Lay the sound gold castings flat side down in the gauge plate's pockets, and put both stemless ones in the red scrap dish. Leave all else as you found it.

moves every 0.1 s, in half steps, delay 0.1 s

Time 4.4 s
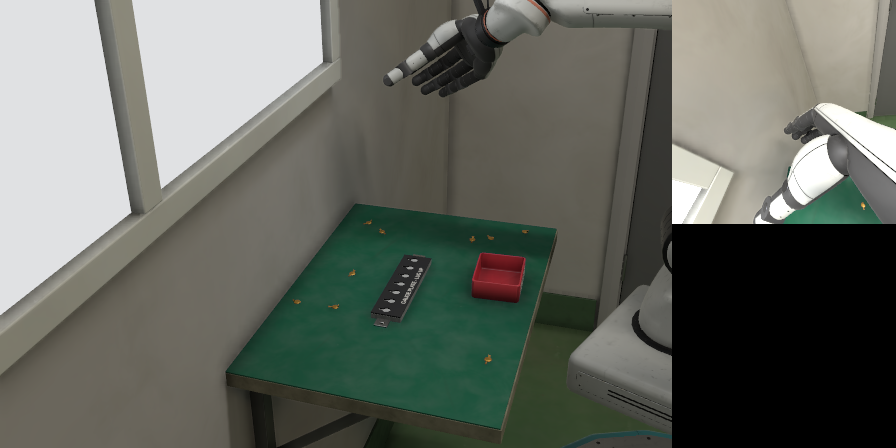C528 R527612608418556516533522592136t521485675i530648677m506649678r482650673l460647646e668582534

hold
Ri499500500m500498500
Ri497500500m500473498r500485502l500497502
R502500501i494500500m501437479r501441491l502469509
Ri493500499m502422446r502416458l509424494
Rm503444439r503429424l510413455
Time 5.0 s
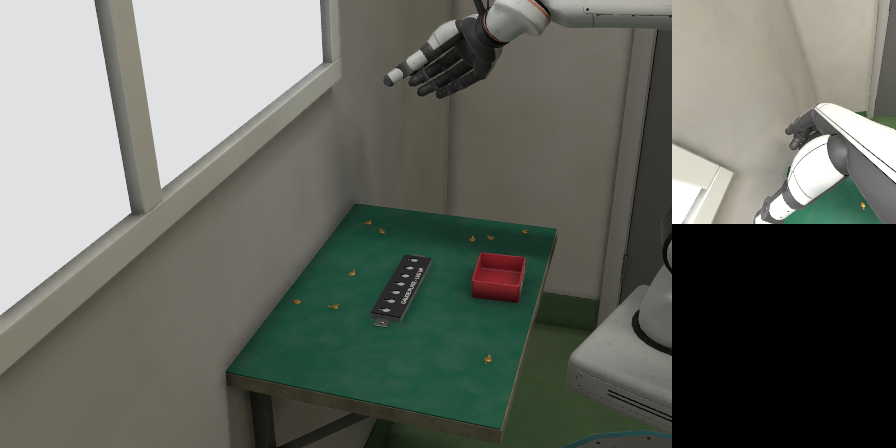C528 R528612608418556516533522592119t521485675i525648677m506601667r483609671l461627653e668582534

Rm502476456r501467433l506445432
Rm501495483r501494464l502484451
Rm500498491r501500491l501501481
Ri499501500m500500493r501500498l501501493
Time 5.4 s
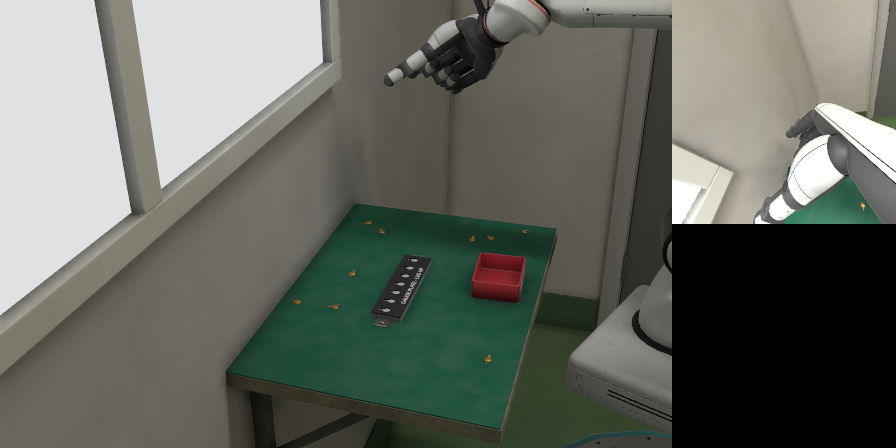C528 R528612608418556516533522592097t521484675i522643678m509562612r485557595l469554590e668582534

R501504503501496498500t500506501i499496500
R505510504501488496500t500511501i500490500r500500499
R509518506503480493500t500513501i500488500
R514524508504472489500t500513500i500489500
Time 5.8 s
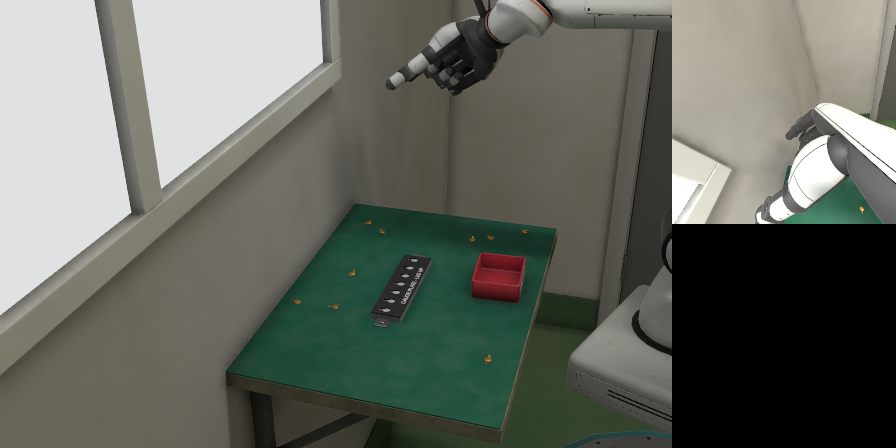C528 R528614608419557511528521594085t522493676i521635678m509562605r486557594l470555585e669582533

R513530510507466488500t500512500i500488500
R513532510508466486500t500513500i500488500
R513532510508466486500t500513500i500489500
R513530510505466487500t500512500i500488495
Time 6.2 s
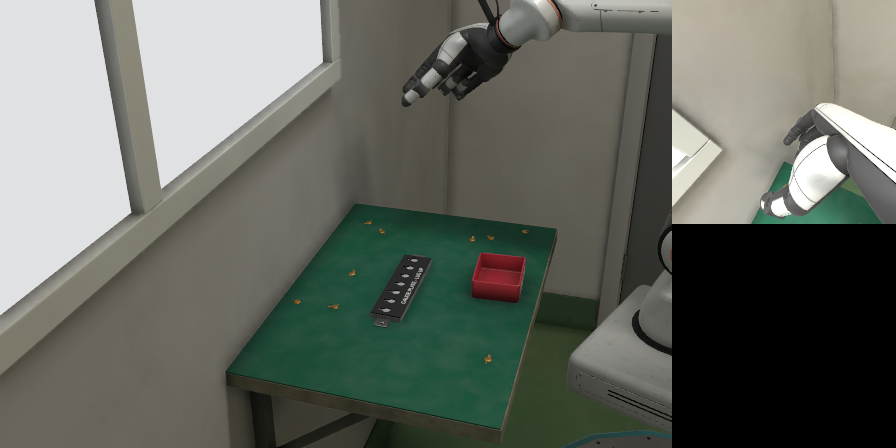C528 R530621609425566495506514599062t522508677i521620678m509562605r486557594l470555585e669583527

R513530510505466487500t500510499i500488489
R513530510508466486500t500509494i501488482
R512532509508466486500t500510486i502489483
R512532509507466488500t500509485i502491490
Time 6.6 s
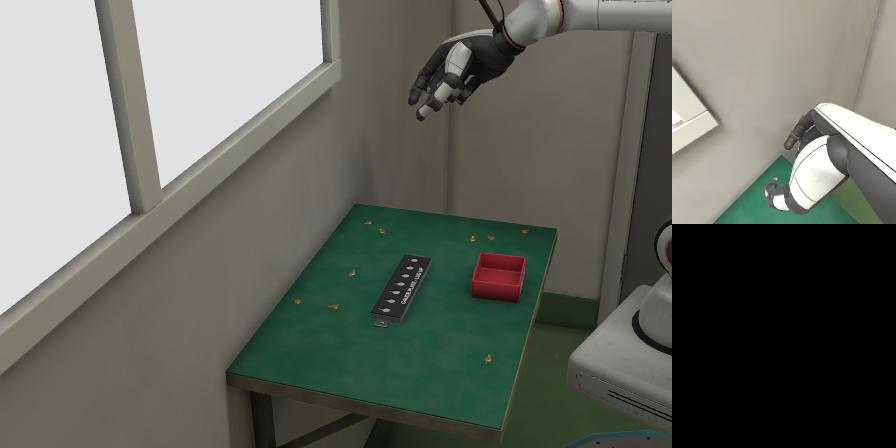C528 R533628609435574480481510598039t522523673i522603663m509562605r486557594l470555585e664582524

R510532508507466488500t500503491i501497496
R510532506506466485500t501506490i500497499
R510532506506466485500i500498500
R510532506507466488500
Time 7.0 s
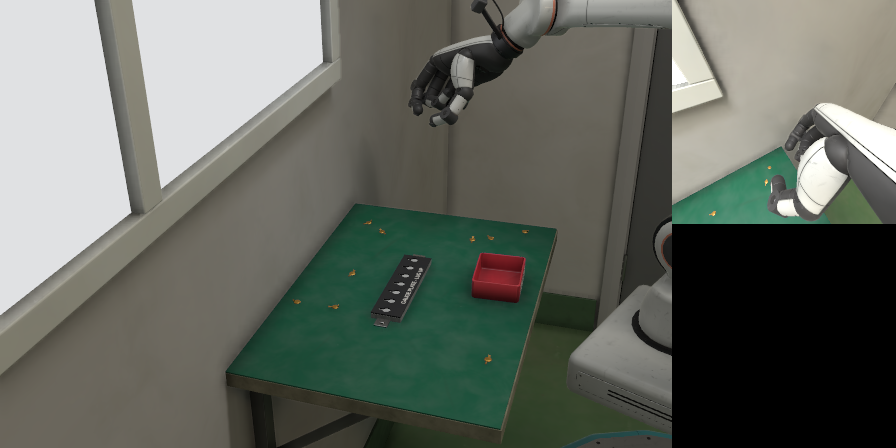C528 R536636610450581469457509590027t522531658i524597656m509562605r486557594l470555585e657580527

R509532506507466488500t501502499
R509534504506466485500t501502500
R509534504506466485500t501503500
R507534503506466485500t500503500
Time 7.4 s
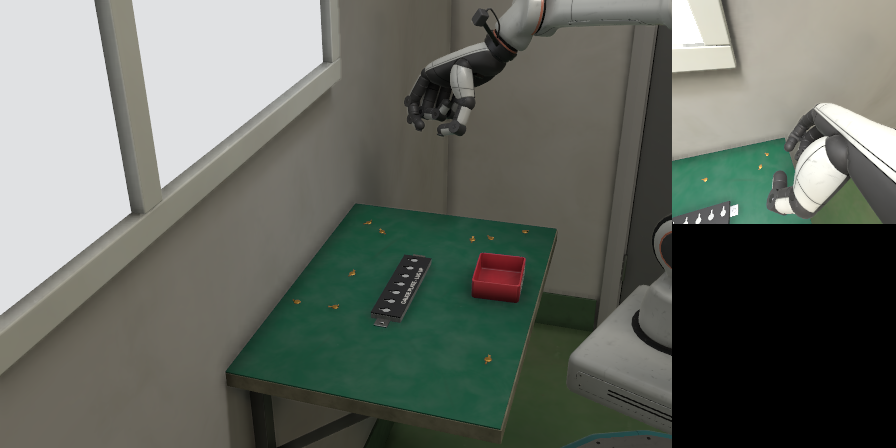C528 R539643611468587462437510577023t524535655i524596657m509562605r486557594l470555585e650578533

R507532503507466488500t500502500
R509532504507466488500
R509532504506466485500
R507534503506466485500
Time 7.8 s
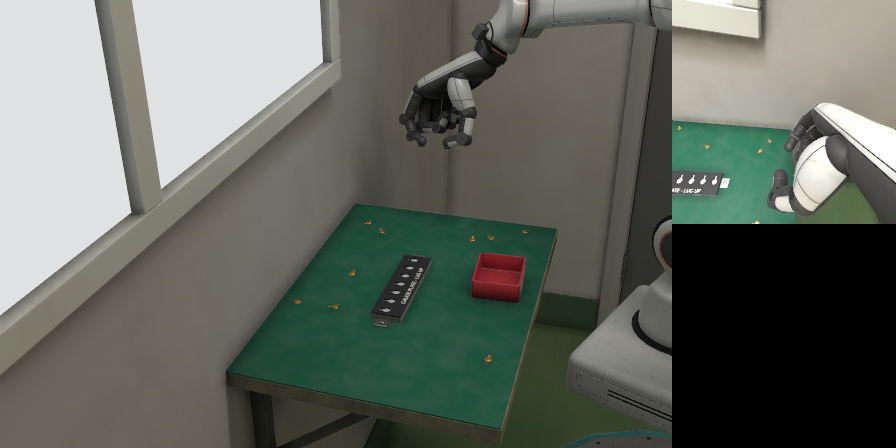C528 R541651612487591461420514559021t524537655i524596657m509562605r486557594l470555585e644578540

R508534501505466487500
R508532501505466487500
R508534501506466485500
R507534499506466485500
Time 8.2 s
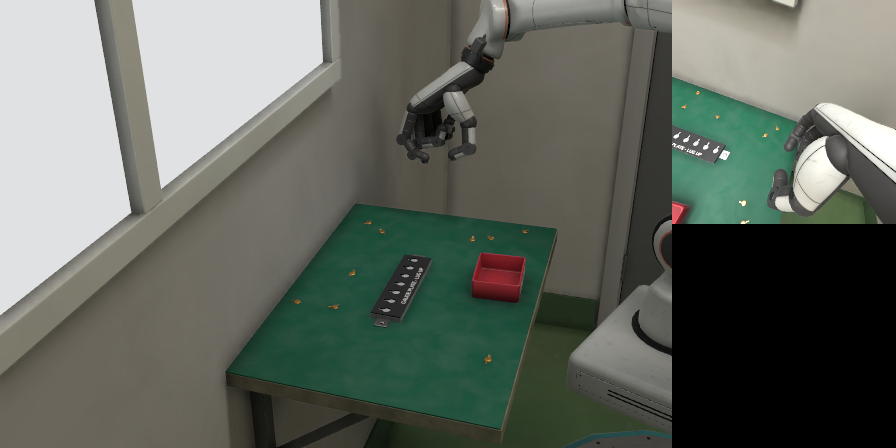C528 R544659612507593465409521537021t524537655i524596657m509562605r486557594l470555585e637578548

R507534499507466488500
R509532499507466488500
R509530499505468487500
R507528499504472489500
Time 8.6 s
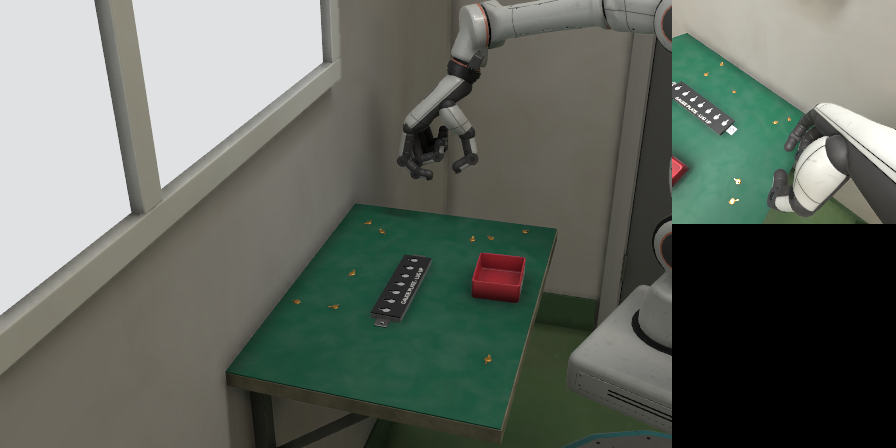C528 R546666613525593474405529514021t524537655i524596657m509562605r486557594l470555585e631579554

R506522500504478491500
R507514499502486494500
R503508499501492496500
hold
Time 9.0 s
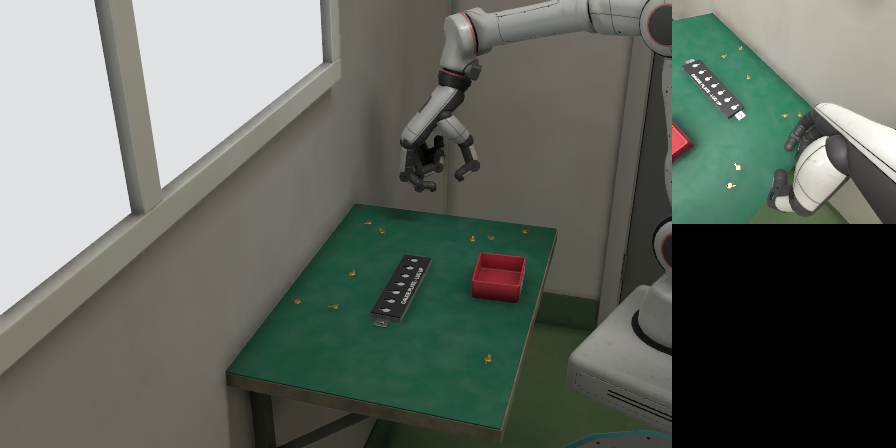C528 R548671613534592480406535501021t524537655i524596657m509562605r486557594l470555585e627580558

hold
R503498499
hold
R503498499
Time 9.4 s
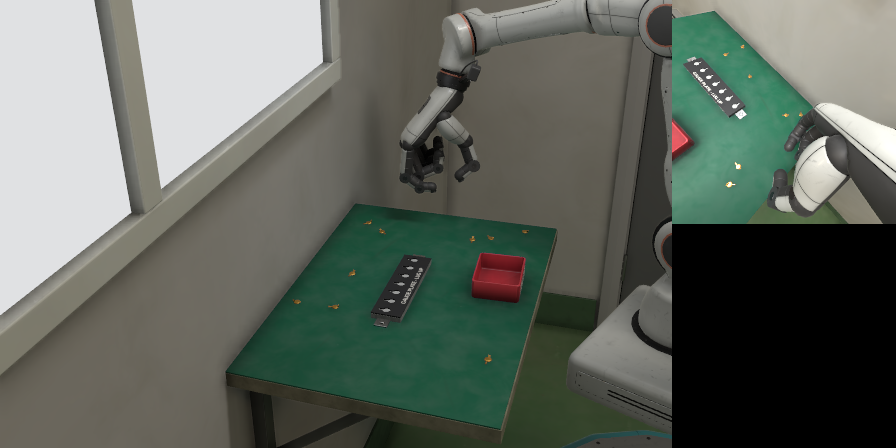C528 R548671613534592481406535500021t524537655i524596657m509562605r486557594l470555585e627580558

R504496500
hold
R503498499
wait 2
R507500492502494505500t500503500i500496500
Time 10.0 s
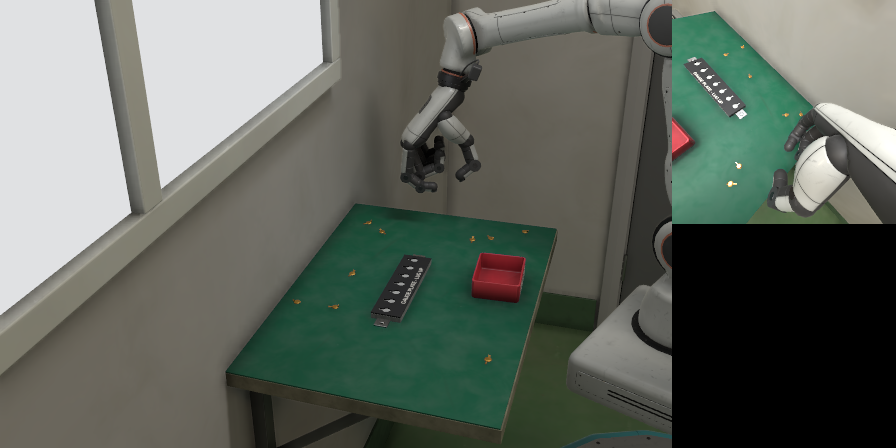C528 R548671613534592481406535500021t524537655i524596657m509562605r486557594l470555585e627580558

R516502487505486509500t500508500i501491500
R525504480506478513500t500511500i501489500
R529506475507472516500t500501499i500498498
R533508472506470517500t501507497i501492496m500500497r500501497l500501497
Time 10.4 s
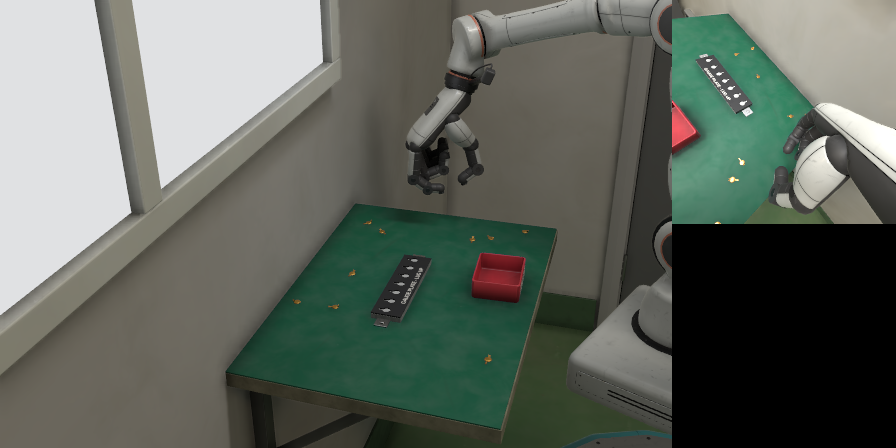C528 R551672611530594487405530492010t524544655i525589657m509562605r486557594l470555585e631579554

R533510472505470519500t500498500i500497500m500500501r500501500l500501500
R532514474503470519500t500501501m500500501r500500501
R533516472501470518500t500501502
R534520475501470520500t501506498i501494497m500501499r500500499l501500499
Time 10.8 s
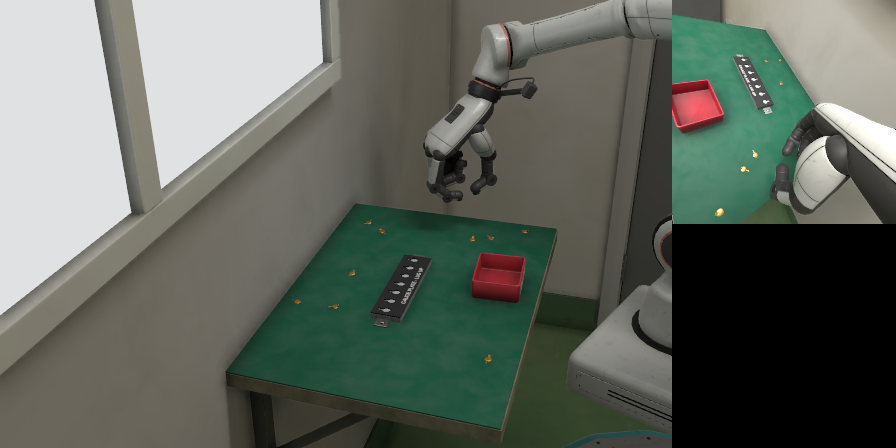C528 R557674605518598497406517471006t524546654i525585656m509561605r486557593l469556584e638578547

R534522475501472520500t502514494i503486493m500500496r500500496l501500496
R530528478498474514500t500501499i500498499m500500501r500500499l501500500
R526532483497476512500t499497502i499505503m500500502r500500501
R518534488497484507500
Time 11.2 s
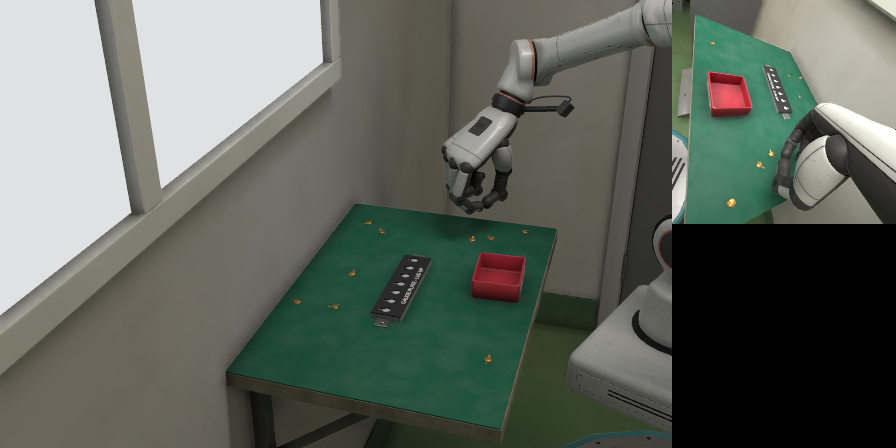C528 R563679600504600501413504451000t525555651i527576652m509561603r486557591l470556582e642577542

R511530494499492504500r500500501
R503516497
hold
R502500501500500500500
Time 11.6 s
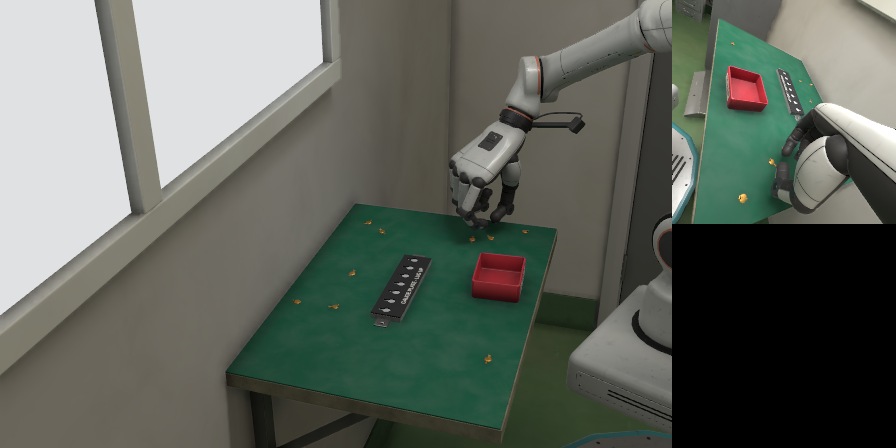C528 R565686598500600500417500444003t524549654i526584657m509562605r486557594l470556584e641577544

R502500501
hold
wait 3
R499498502
hold
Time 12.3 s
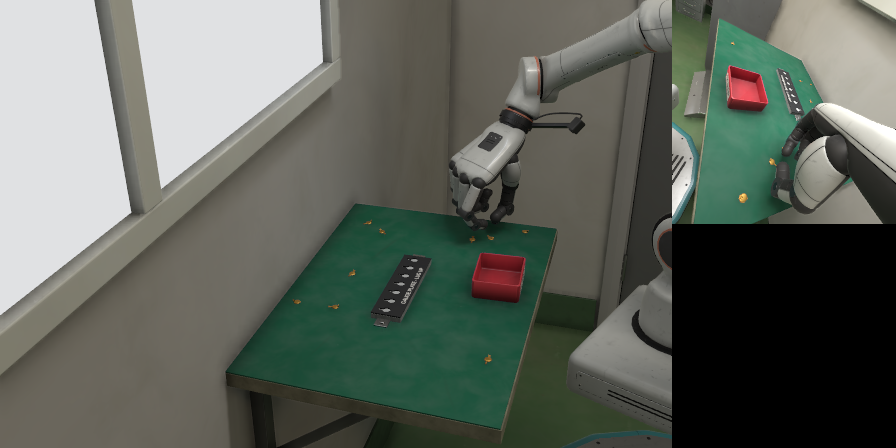C528 R565686598500600500417500444003t524549654i526584657m509562605r486557594l470556584e641577544

R500500500
hold
hold
R506508491
R510518487
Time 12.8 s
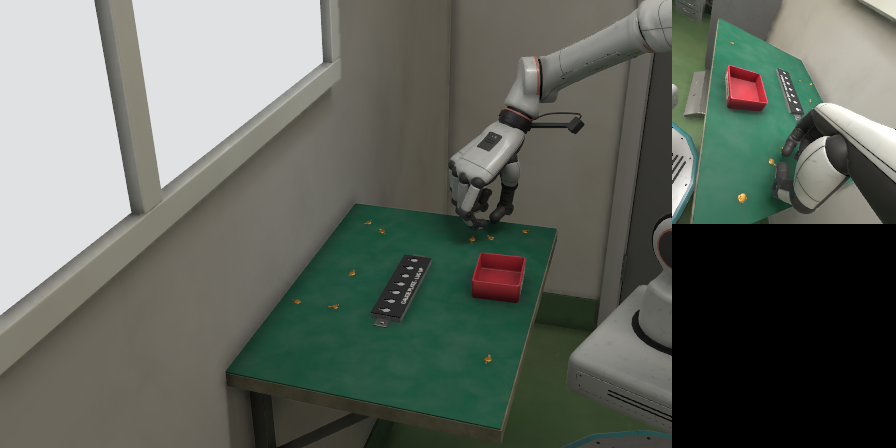C528 R565686599500600500417500444003t524549654i526584657m509562605r486557594l470556584e641577544

R507520488
R505520493
R503520497
R503518499
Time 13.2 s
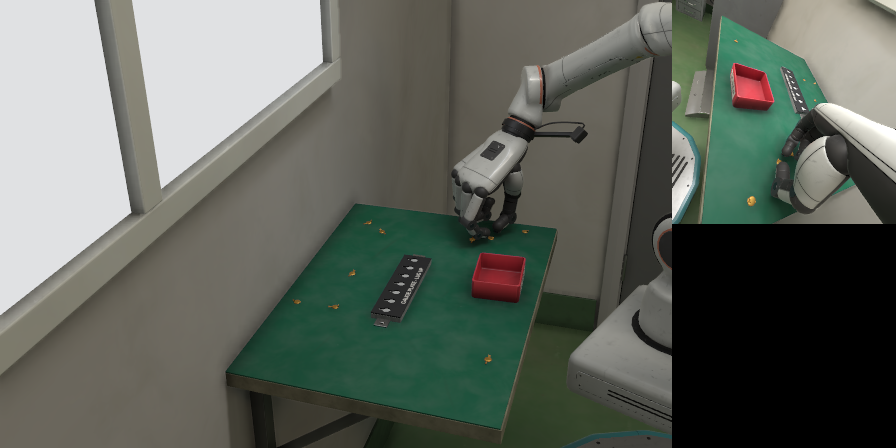C528 R566690596500600500417500444003t524549654i526584657m509562605r486557594l470556584e641577544

R500510500
hold
hold
Rt500504500i499499501
Rt500506500i500497501
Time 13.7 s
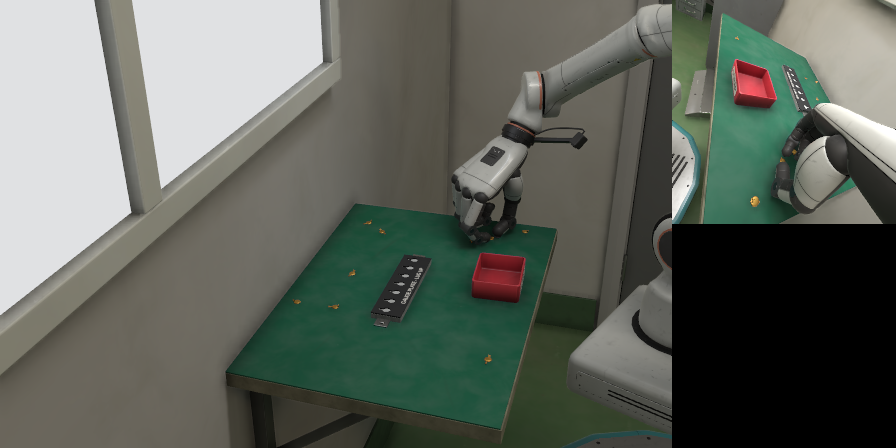C528 R566692596500600500417500444002t524549654i526583656m509562605r486557594l470556584e640577545

hold
Rt500504500i500496501
Rt500503500i500496501
Rt500498500i500501501
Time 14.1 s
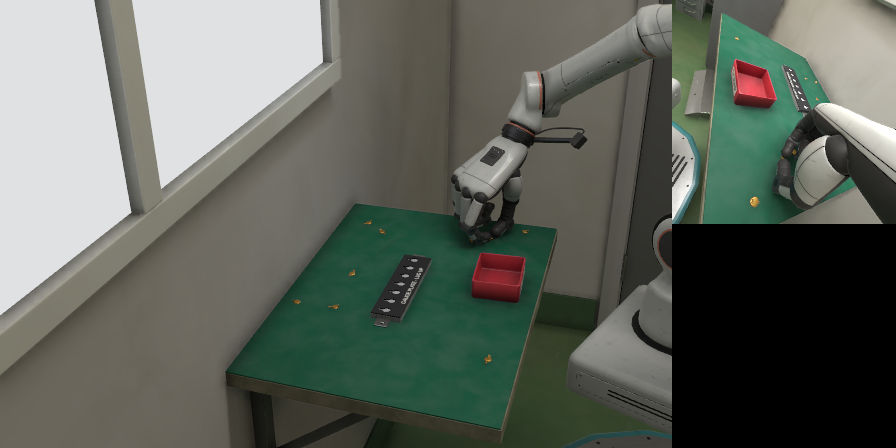C528 R566692596500600500417500444000t524555654i526581656m509562605r486557594l470556584e640577545

Rt500501498i500499499m500500499r500500499l500500499
Rt501503497i501497498m500499495r500500496l500500496
Rt501505498i501495498l501500496
R503494499m500500495r500500496l501501496
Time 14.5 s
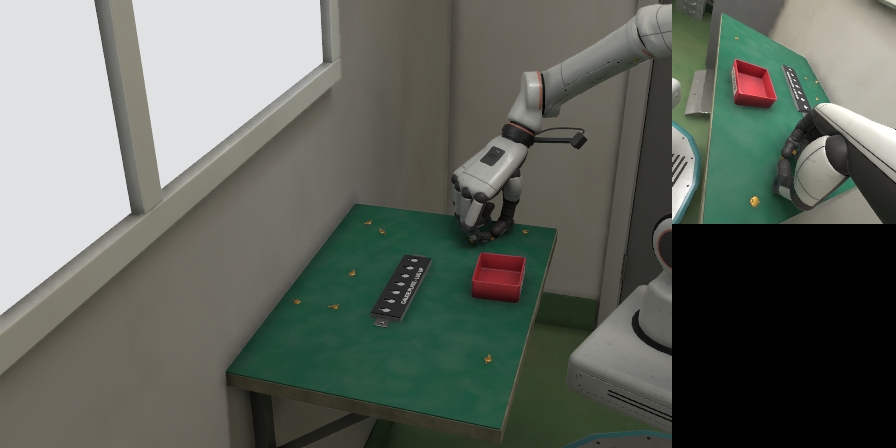C528 R566692596500600500417500444000t524555654i526580655m509561604r486557592l470556583e640578545

R503486499m500500495r500500496l501501496
R502480501i500496499r500500496
R502478501t500502499i500498499m500500496r500501496l500501497
R500480500i500498499m500501497l500501497
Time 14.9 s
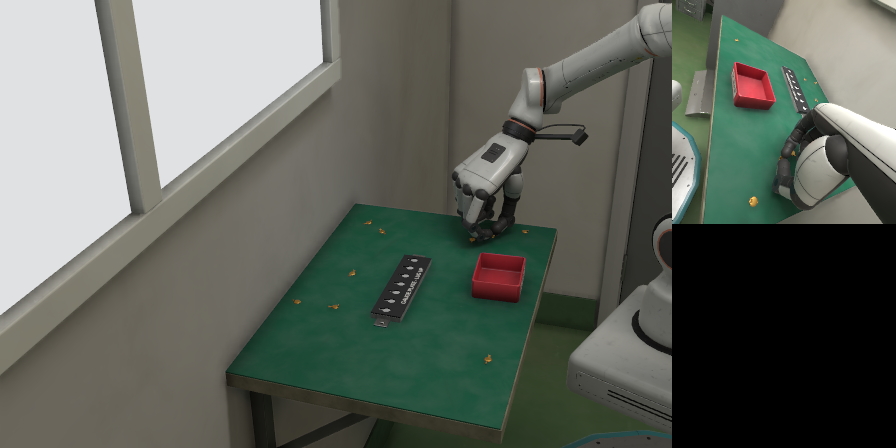C528 R566690596500600500417500444000t524555654i526580656m509561597r486557587l470557578e641577544

R500482500m500502498r499502498l500501499
Rm500501500r499502500
R500496500m500500501l500499501
hold
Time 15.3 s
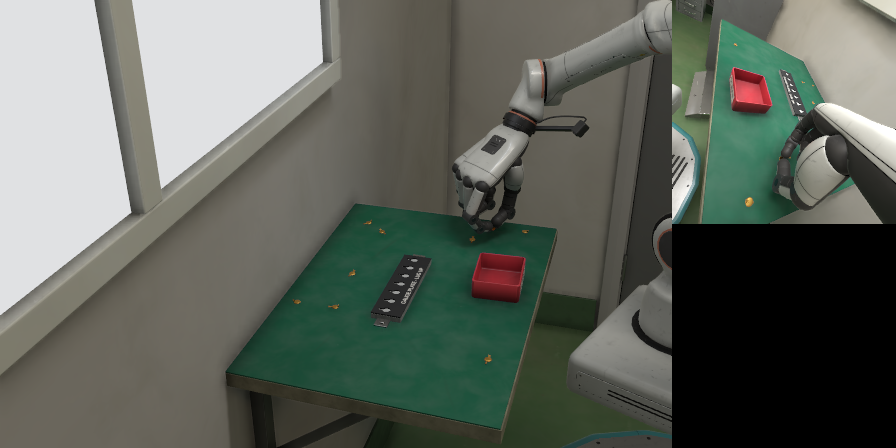C528 R566686596500600500417500444000t524555654i526580656m509563594r486559584l470558576e642577542

hold
R490490494500494500500
R477482487500486500500
R461482478500476500500
